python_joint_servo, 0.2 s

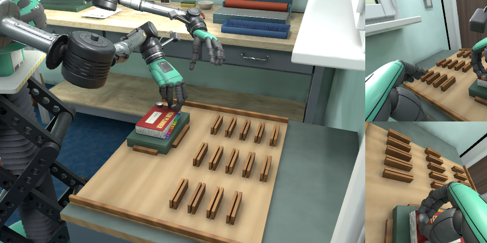R joints 71 17 -90 93 37 -109 126, 471 -48 81, 3 -3 -100, 61 -79 4, 11, tips 12 35 123, 24 60 124, 4 61 124, -10 43 56, -23 41 51. L joints 62 39 -67 57 141 -60 -63, 573 129 137, -14 -61 -78, -55 71 -45, 96, tips 15 12 123, 21 -106 124, 4 -106 125, -13 -107 122, -28 -104 102. Torso joints 324. Base. Camera 446 -974 580, 5 86 -52, 100 -6 0
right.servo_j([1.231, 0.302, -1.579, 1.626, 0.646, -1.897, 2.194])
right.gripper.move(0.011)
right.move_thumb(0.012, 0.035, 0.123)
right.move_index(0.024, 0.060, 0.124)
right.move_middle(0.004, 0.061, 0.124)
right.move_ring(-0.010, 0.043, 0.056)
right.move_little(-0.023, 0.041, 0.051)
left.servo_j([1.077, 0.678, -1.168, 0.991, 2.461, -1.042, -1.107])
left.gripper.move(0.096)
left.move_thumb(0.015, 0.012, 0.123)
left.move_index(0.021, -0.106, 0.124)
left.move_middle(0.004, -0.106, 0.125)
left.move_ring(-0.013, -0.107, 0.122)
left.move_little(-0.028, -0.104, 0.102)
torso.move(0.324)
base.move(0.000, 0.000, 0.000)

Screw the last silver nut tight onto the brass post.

right.servo_j([1.229, 0.304, -1.578, 1.623, 0.647, -1.895, 2.195])
right.gripper.move(0.000)
right.move_thumb(0.011, 0.034, 0.123)
right.move_middle(0.005, 0.062, 0.124)
right.move_little(-0.024, 0.041, 0.051)
left.servo_j([1.078, 0.676, -1.168, 0.989, 2.461, -1.042, -1.107])
